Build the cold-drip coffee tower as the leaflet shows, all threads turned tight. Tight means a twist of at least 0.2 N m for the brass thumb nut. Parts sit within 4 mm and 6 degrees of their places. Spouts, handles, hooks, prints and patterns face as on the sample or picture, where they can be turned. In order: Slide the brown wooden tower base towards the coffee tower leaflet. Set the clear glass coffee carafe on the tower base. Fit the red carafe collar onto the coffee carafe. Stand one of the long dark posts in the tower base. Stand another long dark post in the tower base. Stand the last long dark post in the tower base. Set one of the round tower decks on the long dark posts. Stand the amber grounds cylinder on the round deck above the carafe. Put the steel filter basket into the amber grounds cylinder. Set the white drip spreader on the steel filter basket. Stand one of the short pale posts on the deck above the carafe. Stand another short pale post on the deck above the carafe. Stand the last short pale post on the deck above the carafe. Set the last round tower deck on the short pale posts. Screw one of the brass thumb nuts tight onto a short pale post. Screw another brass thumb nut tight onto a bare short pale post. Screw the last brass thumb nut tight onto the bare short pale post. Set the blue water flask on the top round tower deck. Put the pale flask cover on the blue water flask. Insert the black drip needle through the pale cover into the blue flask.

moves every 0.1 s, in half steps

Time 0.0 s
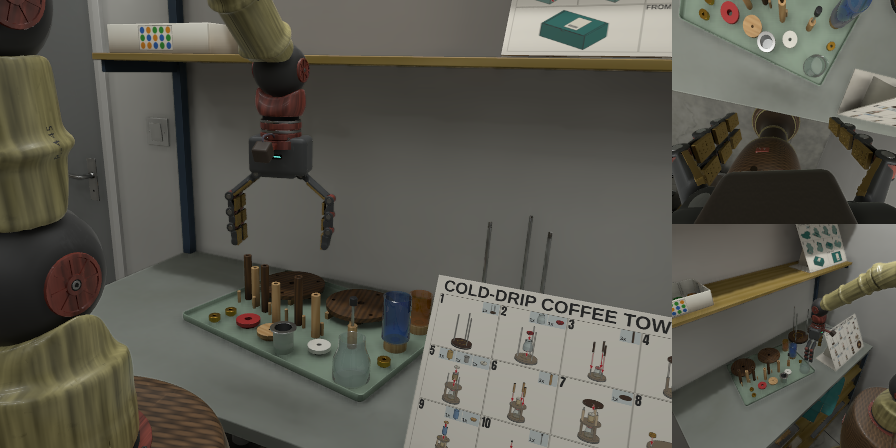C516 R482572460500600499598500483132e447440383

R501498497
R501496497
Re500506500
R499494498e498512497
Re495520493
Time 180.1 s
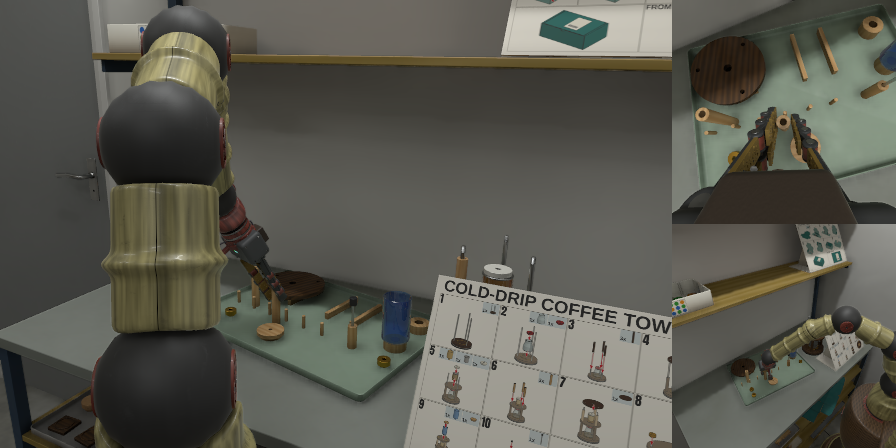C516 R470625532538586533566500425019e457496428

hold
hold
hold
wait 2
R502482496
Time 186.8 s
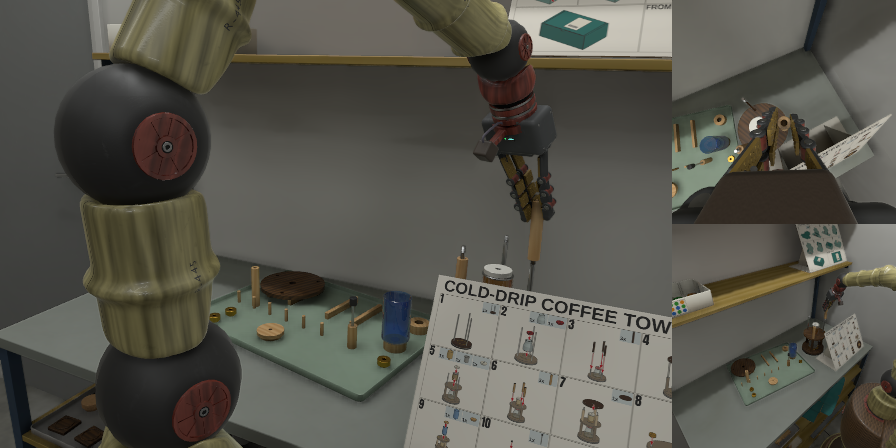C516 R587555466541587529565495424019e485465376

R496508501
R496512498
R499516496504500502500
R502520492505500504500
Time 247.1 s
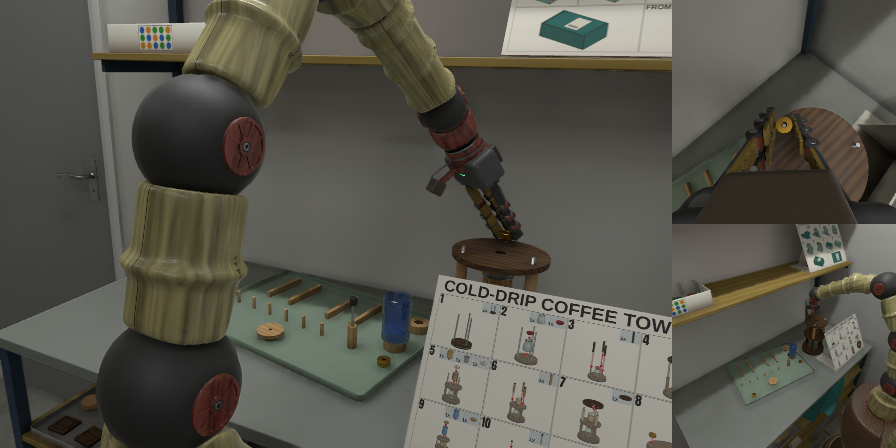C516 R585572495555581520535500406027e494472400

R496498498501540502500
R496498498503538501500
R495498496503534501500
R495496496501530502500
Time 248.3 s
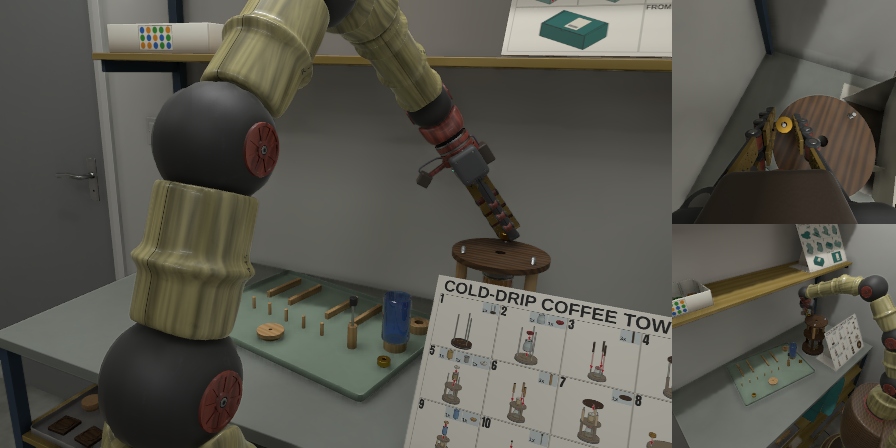C516 R585572495559581499499500400029e495477409

R496494498500474500500
R499496498500462500500
R499496498500448500500
R499494496500440500500
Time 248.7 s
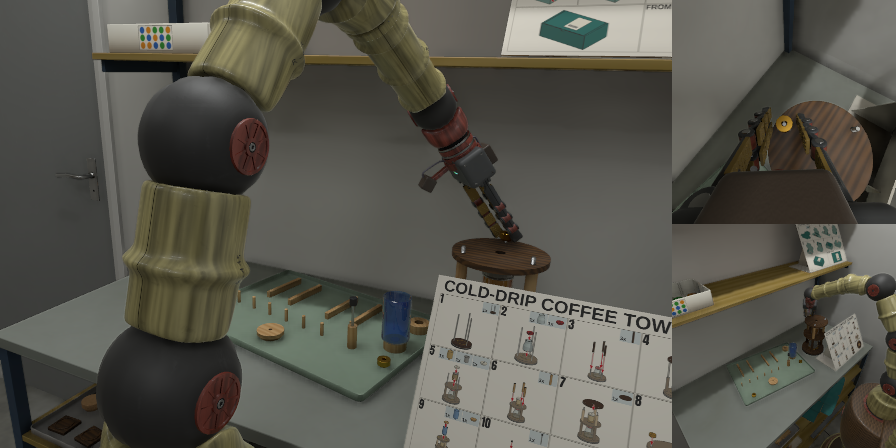C516 R584573495557581514525500403040e494473402

R498494497500438500500
R498496497500442500500
R499496498500448500500
R500496500500452500500
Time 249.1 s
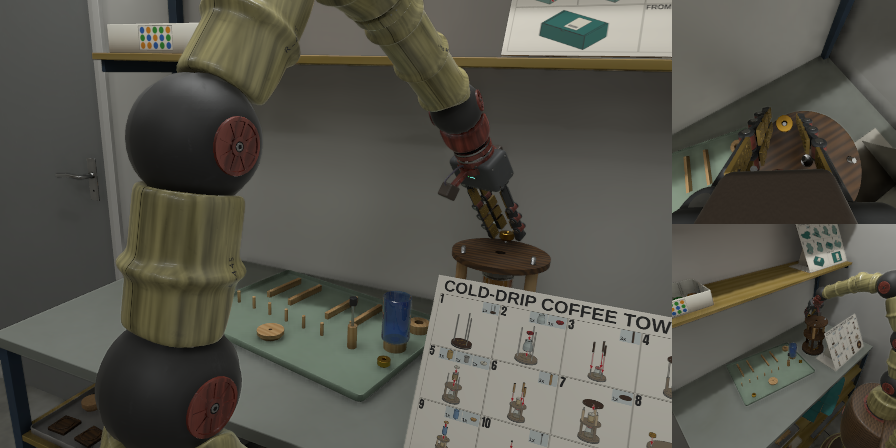C516 R584572494547581536562500421040e494470394

R499496498500456500500
R499496498500456500500
R496496498500456500500
R497494499500454500500
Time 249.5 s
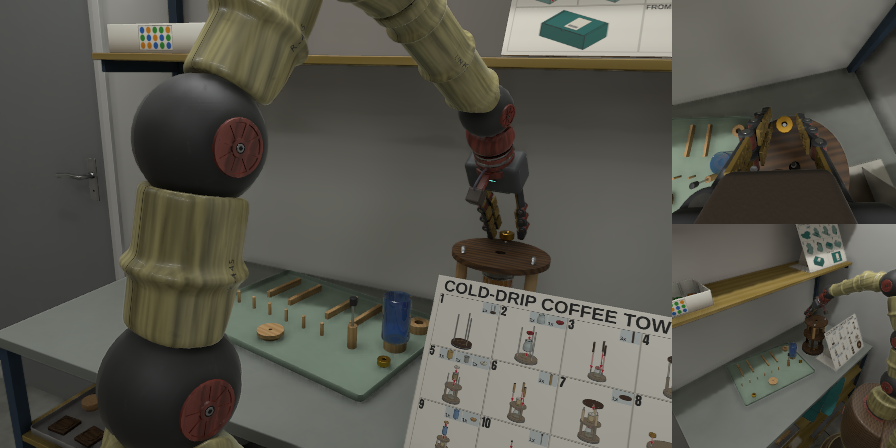C516 R585572494533581548583500444040e497469391

R497496499500450500500
R497496499502442499500
R499496498502434499500
R499494498502432499500
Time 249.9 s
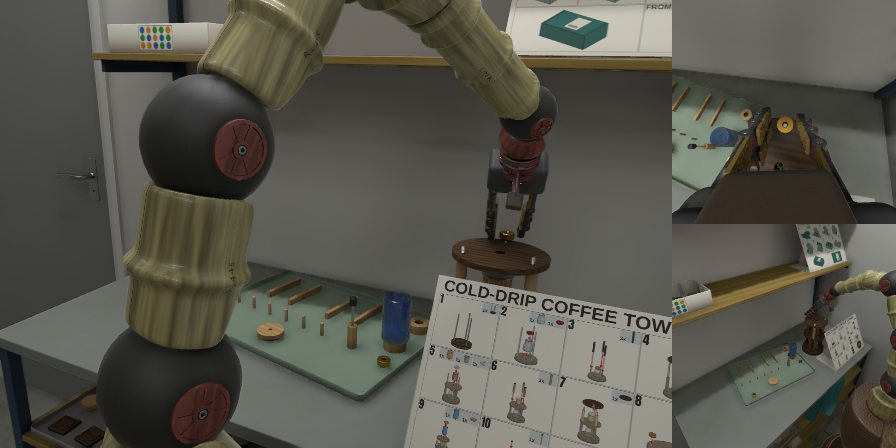C516 R585572494512581558598500480040e504472391

R499496498500432500500
R499496498499432498500
R499496498499434498500
R501498497502434499500
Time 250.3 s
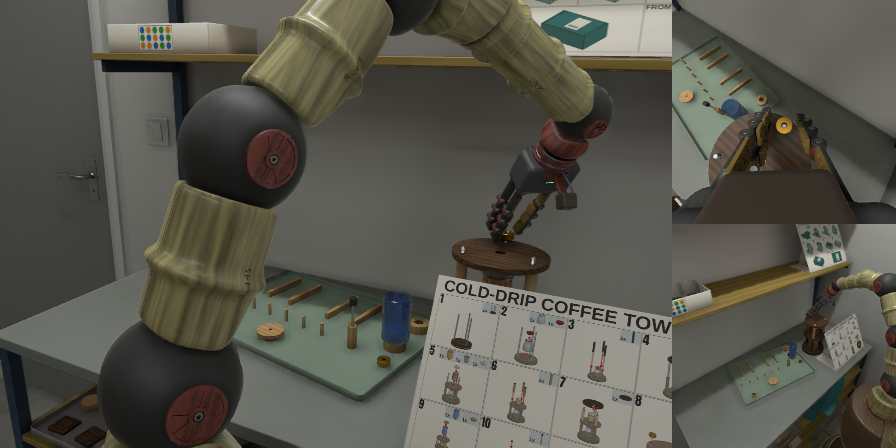C516 R586572494484581556596500528040e516479396

R499498498502438499500
R498498497500448500500
R496496498500460500500
R498496497500474500500
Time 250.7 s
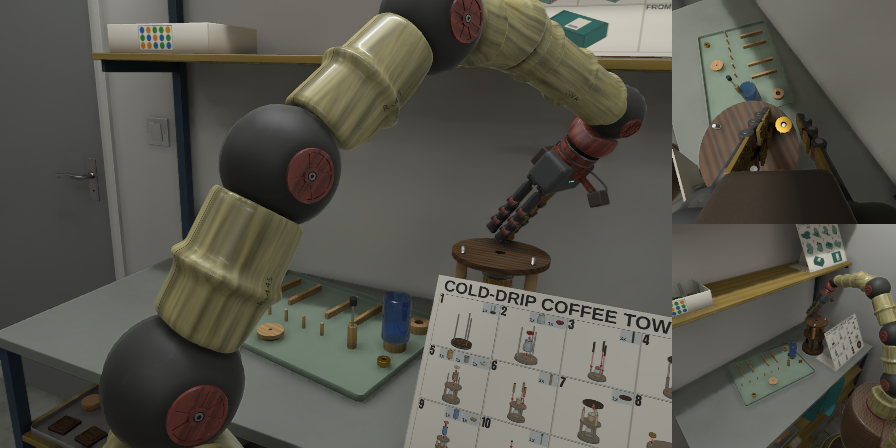C516 R586572494464581546578500562040e527488402

R496496498500486500500
hold
hold
R498498497
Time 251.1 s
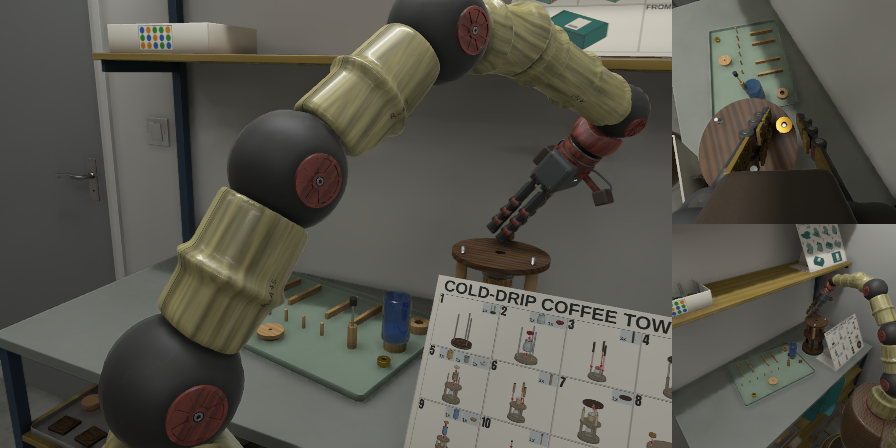C516 R586572494461581544574500567040e529490403

hold
hold
R497496499500500500485
R497496499500502500500
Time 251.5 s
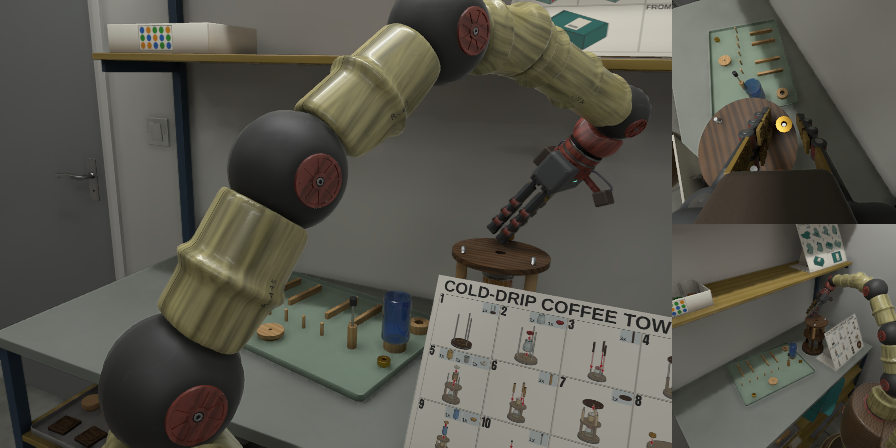C516 R586572494461581544574500567040e529490403

R496496498500508500500
R496496498500514500500
R498494497502522499500
R498496497502530499500
